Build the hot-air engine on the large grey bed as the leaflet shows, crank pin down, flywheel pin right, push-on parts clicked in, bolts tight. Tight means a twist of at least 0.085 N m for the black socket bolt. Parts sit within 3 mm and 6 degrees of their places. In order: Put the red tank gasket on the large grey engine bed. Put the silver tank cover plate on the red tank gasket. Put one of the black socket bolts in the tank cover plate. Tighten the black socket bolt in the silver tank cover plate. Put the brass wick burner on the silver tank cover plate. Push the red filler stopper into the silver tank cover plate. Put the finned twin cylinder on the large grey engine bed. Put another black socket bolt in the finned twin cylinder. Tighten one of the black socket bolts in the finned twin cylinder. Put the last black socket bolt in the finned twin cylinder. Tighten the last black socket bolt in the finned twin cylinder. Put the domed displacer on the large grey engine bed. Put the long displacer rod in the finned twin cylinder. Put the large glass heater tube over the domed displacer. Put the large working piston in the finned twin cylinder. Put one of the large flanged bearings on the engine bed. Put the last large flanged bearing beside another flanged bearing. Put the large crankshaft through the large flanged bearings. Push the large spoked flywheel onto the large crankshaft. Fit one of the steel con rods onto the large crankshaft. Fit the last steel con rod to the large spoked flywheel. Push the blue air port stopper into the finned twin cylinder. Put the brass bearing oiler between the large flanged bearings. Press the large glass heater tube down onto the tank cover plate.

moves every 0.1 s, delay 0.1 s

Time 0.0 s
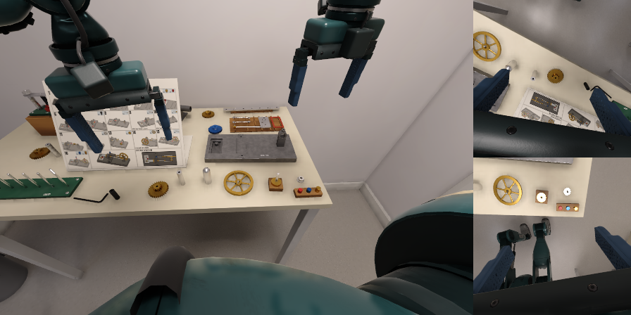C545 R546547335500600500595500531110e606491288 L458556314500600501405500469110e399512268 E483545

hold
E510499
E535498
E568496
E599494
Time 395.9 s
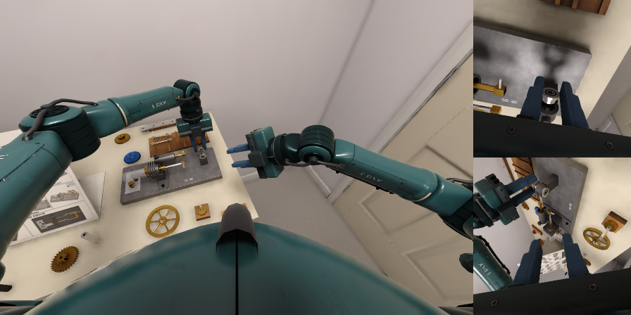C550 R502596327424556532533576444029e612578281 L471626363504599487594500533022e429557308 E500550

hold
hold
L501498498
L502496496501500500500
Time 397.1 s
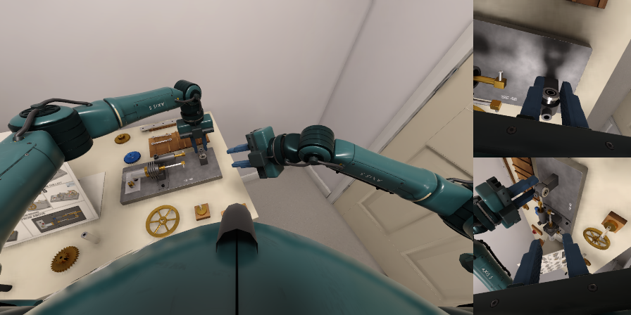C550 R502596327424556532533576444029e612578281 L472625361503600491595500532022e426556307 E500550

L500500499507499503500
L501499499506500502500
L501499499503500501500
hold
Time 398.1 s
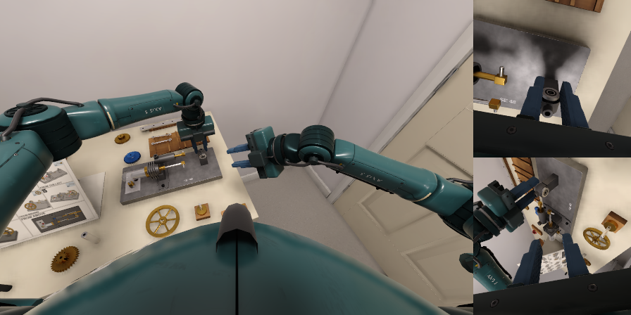C550 R502596327424556532533576444029e612578281 L472625360500600500594500533022e422555306 E500550

L501500498
hold
hold
L500500499500500500510
hold
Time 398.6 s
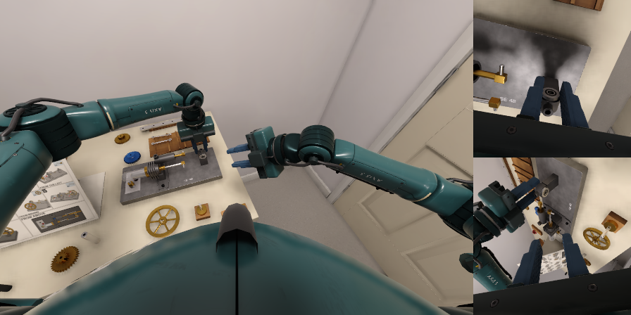C550 R502596327424556532533576444029e612578281 L473625360500600500594500533022e422555306 E500550

hold
hold
hold
hold
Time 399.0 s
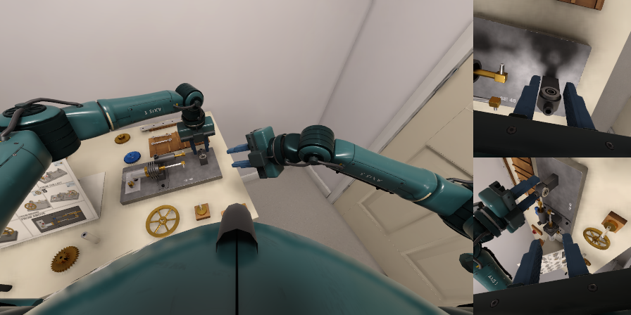C550 R502596327424556532533576444029e612578281 L473625360499600501594500533032e422555306 E500550

hold
hold
R507496500 L500489501
R515491500 L500477501
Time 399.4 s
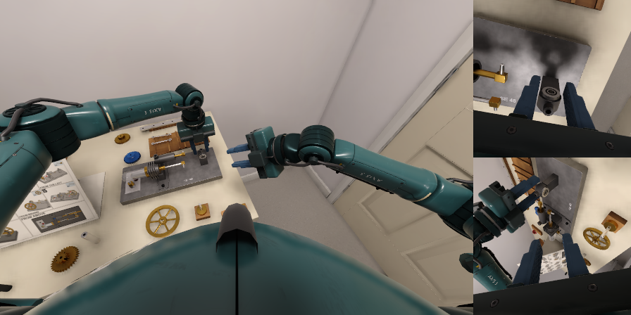C550 R502596327424556532533576444029e612578281 L473624359499600500594500533032e422555306 E500550

R523485500 L500471499
R528482499 L500470493500501500500
R530481500 L502474475
R528482500 L505479457500502500497
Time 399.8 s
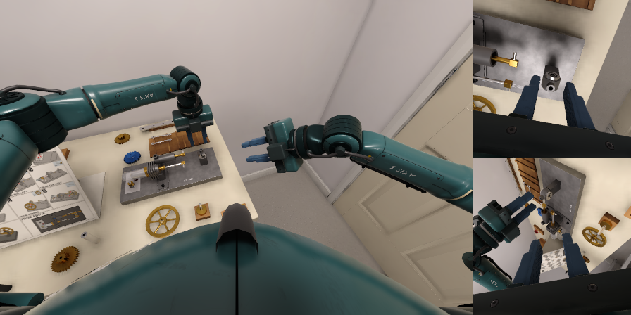C550 R513589326424556532533576444029e620572277 L473611357500600501595500532032e419550306 E500550

R521486500 L505487447
R515491500 L506495442499501500500
R508496500 L506503440498502500500e483500490
R502499500 L506510440e486503491
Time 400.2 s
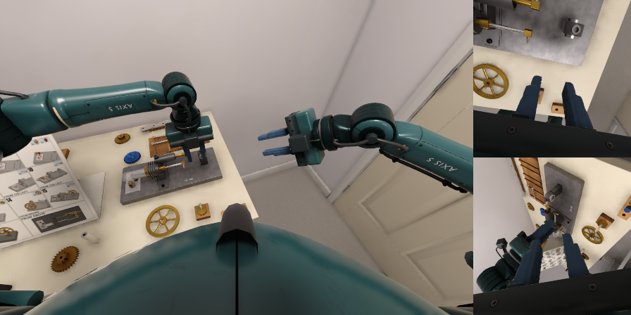C550 R522584327424556532533576444029e627565271 L476607333500600501595500530029e409547301 E500550

L505518446499501500500
L505525454499501500500
L504525469499501500500
L502520482499501500500
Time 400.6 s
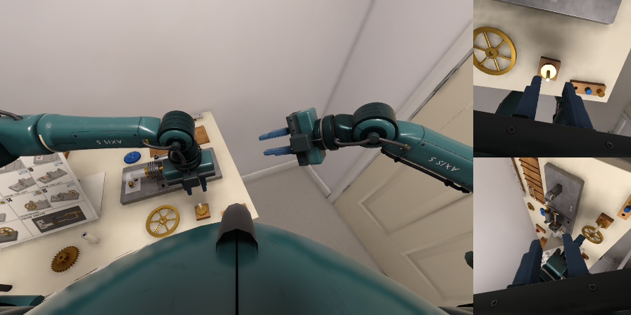C550 R522584327424556532533576444029e627564271 L478615311500600501596500528029e405551298 E500550

L501511492
hold
hold
L500500500
L500502500
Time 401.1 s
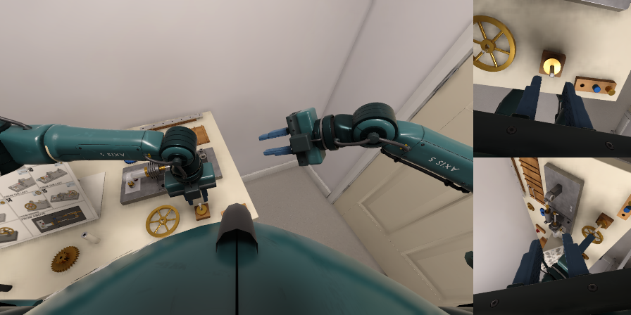C550 R522584327424556532533576444029e627564271 L478620308500600500596500527029e405554297 E500550

L500510500
L499518501501501500500
L499519501
L500517500
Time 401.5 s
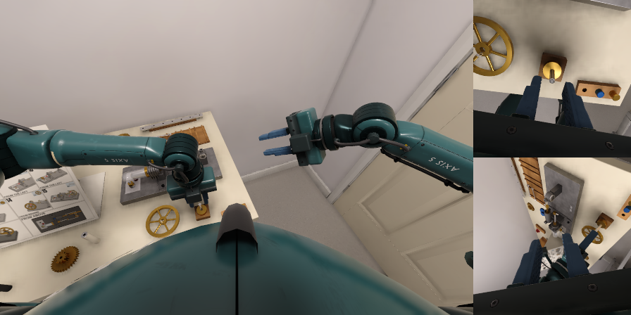C550 R522584327424556532533576444029e627564271 L478625309500600501596500527029e405556297 E500550

L500515500
L500513500
L500507500
L500502500
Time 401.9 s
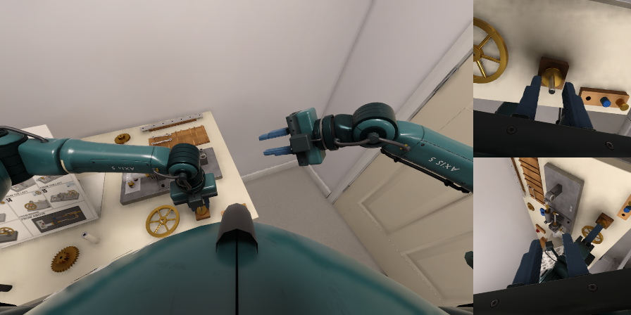C550 R522584327424556532533576444029e627564271 L478631309500600501596500527029e406560296 E500550

hold
hold
L500500500500500500470
hold
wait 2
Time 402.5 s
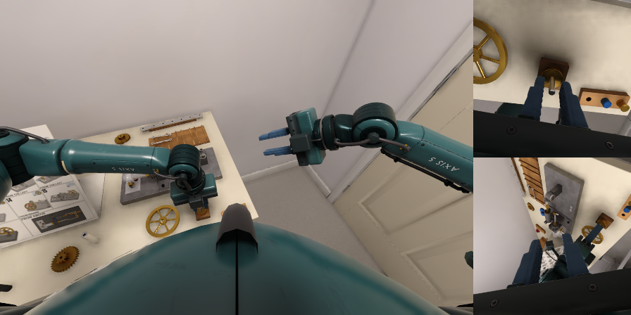C550 R522584327424556532533576444029e627564271 L478631309500600501596500527017e406560296 E500550

hold
hold
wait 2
R494497502496503501517 L500492500
R488494503492507502500 L500483500
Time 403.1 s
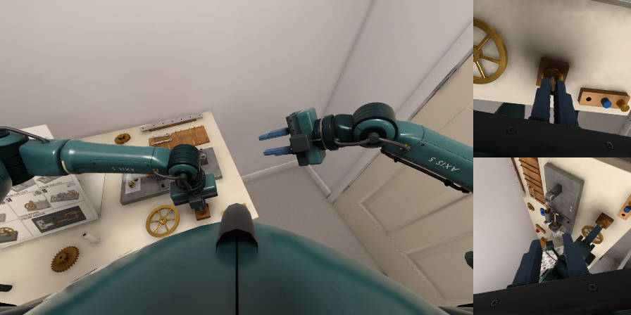C550 R522584327424556532533576444029e627564271 L478631309500600501596500527007e406560296 E500550

R481490504487511502500 L500479501e499487503
R475488505484514503500 L500479501499500499500
R469485507480518504500 L500480505498500494500
R466483508478521504500 L501480509496500488500
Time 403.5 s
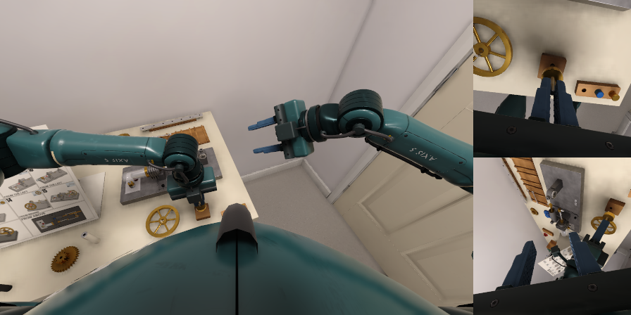C550 R514580328427560533520565427046e619567281 L478623309500600501596500527007e405555297 E500550

R464481508478523504500 L502476514494501481500
R465482508478523505500 L502470519492501475500
R470485506482520505500 L502465522491501470500
R476488505485517504500 L502461525490501467500
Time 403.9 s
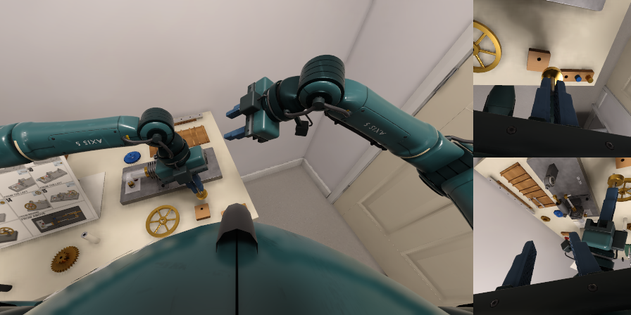C550 R499572332434567534489537408046e601567297 L479612315527596491593476527007e395553289 E500550

R482491504489513502500 L502459526490501466500
R488493503493509502500 L502458527490501465500
R494497501 L501458526491501466500
L501457525492501467500
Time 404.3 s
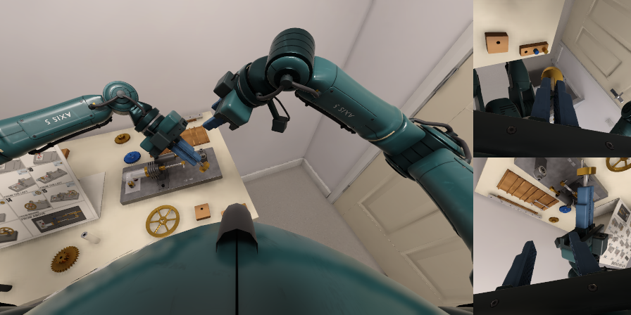C550 R490568334439571535469519407046e589564304 L479594326570568478571437532007e390556283 E500550

R500500500500500500500 L500462522492501471500
L499468519493501475500
L499476514495500481500
L499484509497500488500
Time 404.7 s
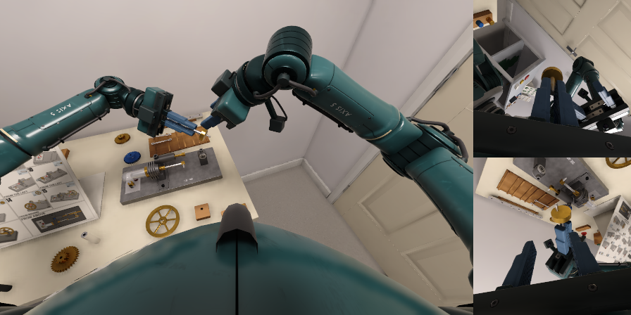C550 R490568334439571535468518407046e588564304 L479577336592527471537416540007e394563285 E500550

L500491504498500494500
L500498501499500498500
hold
hold
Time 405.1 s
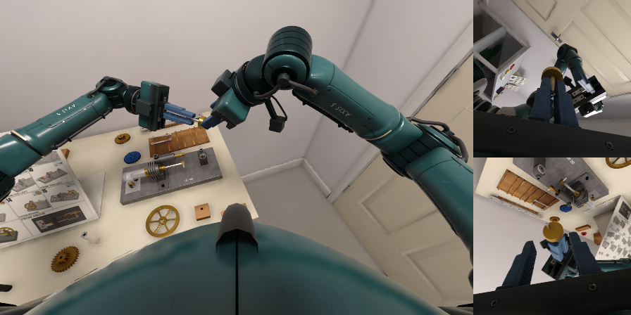C550 R490568334439571535468518407046e588564304 L478573339594515471527414543007e396565286 E500550

L501500499489499504500
L501500499478497507500
L500500500475496508500
L500499500476496507500
